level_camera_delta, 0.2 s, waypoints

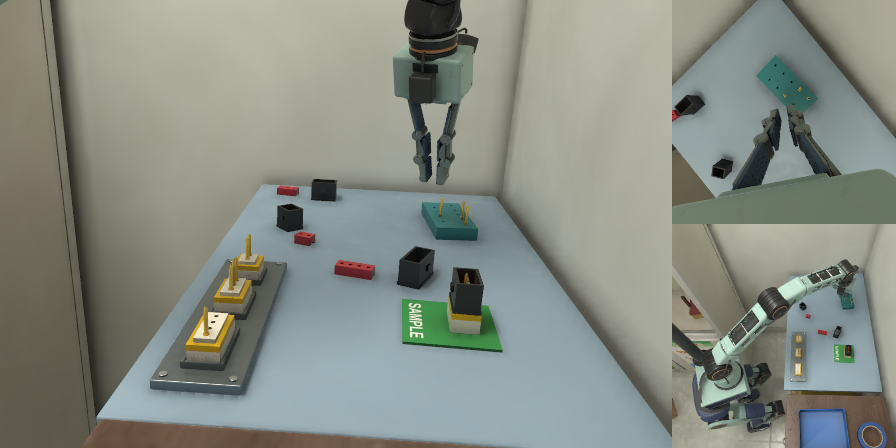R 156 195 863, 14 95 29, 88 1 -47, 14. Base. Camera 301, 1 32 95, 100 -4 0

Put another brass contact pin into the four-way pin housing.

R519511528498507499500 B500500500
